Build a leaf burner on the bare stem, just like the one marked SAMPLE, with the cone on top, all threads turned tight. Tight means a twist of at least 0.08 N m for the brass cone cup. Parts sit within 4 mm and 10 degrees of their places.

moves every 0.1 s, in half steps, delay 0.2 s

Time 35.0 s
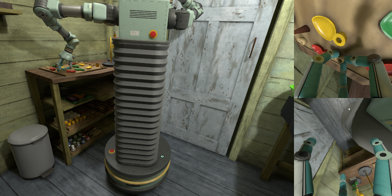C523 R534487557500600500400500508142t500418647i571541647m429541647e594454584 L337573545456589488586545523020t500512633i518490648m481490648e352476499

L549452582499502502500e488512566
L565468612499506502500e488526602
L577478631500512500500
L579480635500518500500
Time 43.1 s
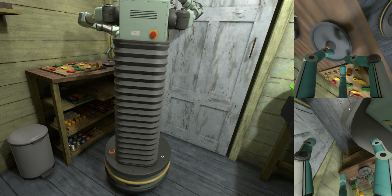C523 R535487557500600500400500508142t500418647i571541647m429541647e593454584 L424557621478596517576528442037t500512633i529483647m471483647e378482581

L464476457480500472500
L467476459485500479500
L478482471492500487500
L491490485
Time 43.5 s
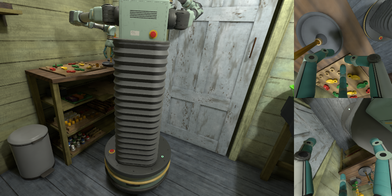C523 R534487557500600500400500508142t500418647i571541647m429541647e593454584 L418554614494600504579507439037t500512633i529483647m471483647e367481568

hold
hold
Lm499500500
Lt500509507i506497502m493496502
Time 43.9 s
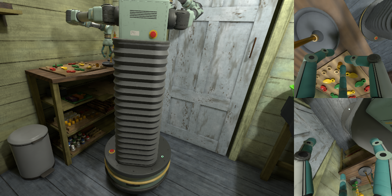C523 R534487557500600500400500508142t500418647i571541647m429541647e593454584 L415552610500600500579500439037t500512633i529483647m471483647e364481563

Lt500530516i520489504m480489504
Lt500555516i533481502m467481502
Lt500558507i535480498m466480498
Lt500538499m476486496
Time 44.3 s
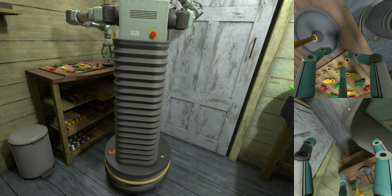C523 R534487557500600500400500508142t500418647i571541647m429541647e593454584 L415552610500600500579500439054t500523641i535480649m464479649e364481563

Lt500519495m488493496
hold
Li502499499
Lt500501500
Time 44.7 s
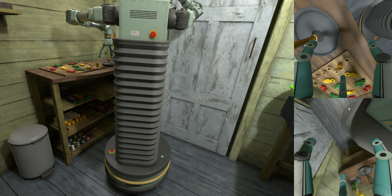C523 R534487557500600500400500508142t500418647i571541647m429541647e593454584 L415552610500600500579500439142t500580647i570460647m430460647e364481563

hold
L498496496t500494501i497502500m503502500
L483500489t500487500i490506500m510506500
L463504480i490506500m510506500
L441508469t500491499i491505499m509505499
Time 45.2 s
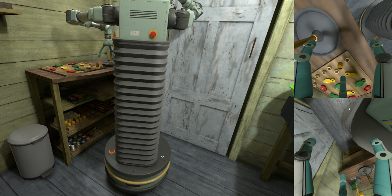C523 R534487557500600500400500508142t500418647i571541647m429541647e593454584 L415552610500600500579500439142t500581647i570460647m430460647e364481563

L423510461t500494500i491505500m509505500
L405512452t500495500i490505500m510506500
L392514446499498502500t500495500i490506500m510506500
L382516442t500494500i490506500m510506500
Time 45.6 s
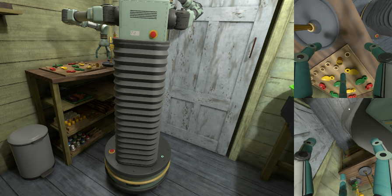C523 R534487557500600500400500508142t500418647i571541647m429541647e593454584 L407553607500600500579500439119t500568647i559466647m441466647e359481554

L379516440t500493500i490506500m510506500
L376516441t500492500i490506500m510506500
L381516441500500500500t500492500i490506500m510506500
L389516444t500491500i490506500m510506500
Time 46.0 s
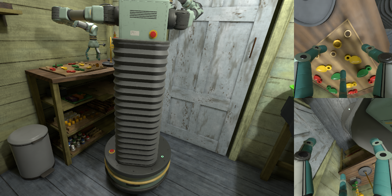C523 R534487557500600500400500508142t500418647i571541647m429541647e593454584 L384557596500600500580500440094t500560647i546474647m455474647e353480535

L401514450t500491500i489506500m511506500
L418510458t500490500i490506500m510505500
L435506467t500488500i495503500m505503500
L463502480t500488500i496502500m503502500
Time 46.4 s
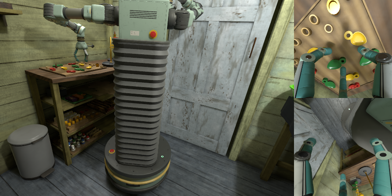C523 R534487557500600500400500508142t500418647i571541647m429541647e593454584 L363561586500600500580500440068t500549647i534481647m466481647e351478520

Li499501500
Lt500498499i494504498m506504498
L501496498t500497500i499500500m501500500
Lt500496499i496502499m504502499
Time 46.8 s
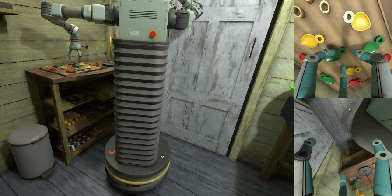C523 R534487557500600500400500508142t500418647i571541647m429541647e594454584 L354562582500600500580500440050t500535647i528484647m472484647e350478516

L501500498t500492498i492504497m507504497
L501514498t500499500i501500500m500499500
L501530498500502500500t500500501i504498501m496498501
L501540498
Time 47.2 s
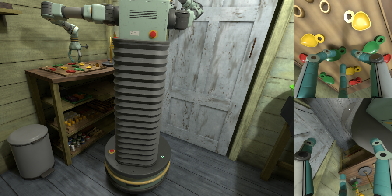C523 R534487557500600500400500508142t500418647i571541647m429541647e594454584 L354562582500600500580500440040t500531646i523487645m477487645e350477516

L501544498500502500500
L501538498
L501530498
L501516498
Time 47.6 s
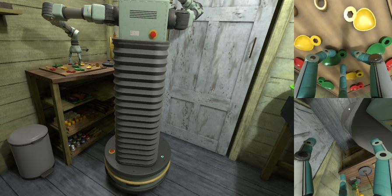C523 R534487557500600500400500508142t500418647i571541647m429541647e593454584 L354568582500600500579500439045t500531647i526485646m474485646e350478519

hold
hold
hold
Lt500495500i496502500m504502500
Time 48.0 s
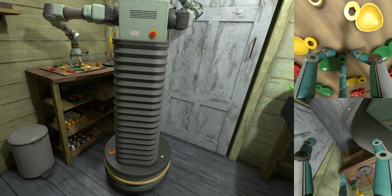C523 R534487557500600500400500508142t500418647i571541647m429541647e593454584 L353574582500600499579500439045t500531647i527485646m473485646e351479521

hold
Lt500495500i496502500m504502500
Lt500495500i496502500m504502500
Lt500495500i496502500m504502500
Lt500495500i496502500m504502500
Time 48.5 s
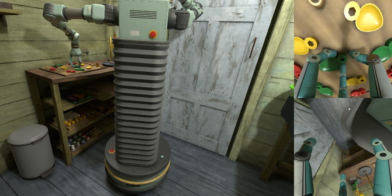C523 R534487557500600500400500508142t500418647i571541647m429541647e593454584 L353574582500600500579500439037t500526647i523487646m476487646e351479521

Lt500495500i496502500m504502500
Lt500495500i496502500m504502500
Lt500495500i496502500m505502500
Lt500495500i500500499m505502500
